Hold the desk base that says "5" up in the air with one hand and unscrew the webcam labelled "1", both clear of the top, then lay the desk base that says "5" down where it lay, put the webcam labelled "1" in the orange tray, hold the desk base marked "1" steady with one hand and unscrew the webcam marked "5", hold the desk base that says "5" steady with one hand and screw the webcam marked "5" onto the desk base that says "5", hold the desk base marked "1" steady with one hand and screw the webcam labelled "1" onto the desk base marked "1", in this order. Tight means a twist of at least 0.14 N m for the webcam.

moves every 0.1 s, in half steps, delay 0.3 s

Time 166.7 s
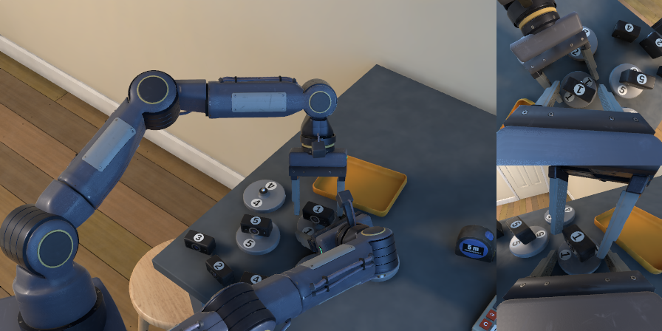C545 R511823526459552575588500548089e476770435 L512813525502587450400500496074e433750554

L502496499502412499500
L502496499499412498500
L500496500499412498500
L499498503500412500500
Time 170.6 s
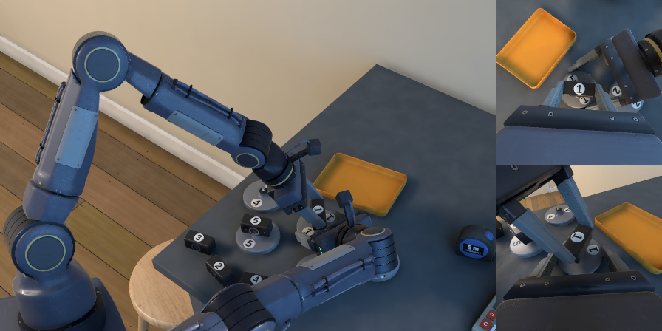C545 R511823526459552575588500548089e476770435 L513814526550587494487500401059e421716538

L498502497500588500500e513600559
L497502495500590500500
L497502495500590500500
L497502495500590500500
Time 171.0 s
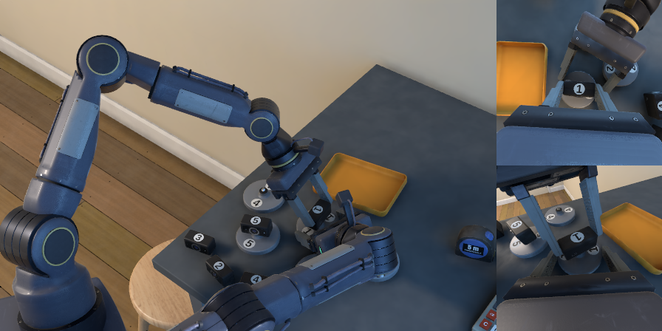C545 R511823526459552575588500548089e476770435 L512814526536587465430500428059e418735555

L498502497500588500500
L496502497500590500500
L496502497500588500500
L495502498500580500500
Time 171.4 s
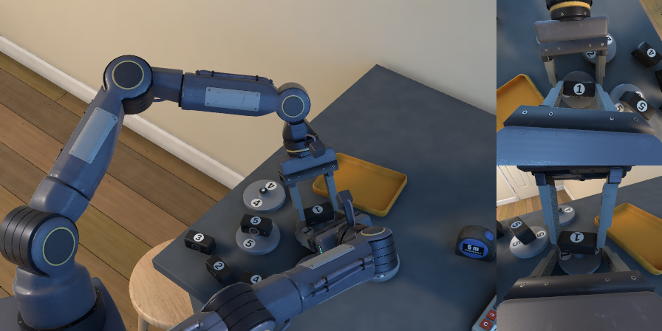C545 R511823526459552575588500548089e476770435 L512814525507587451401500487059e430750555

L496502497500564500500
L496500497501544502515
L496500497501522502500
hold
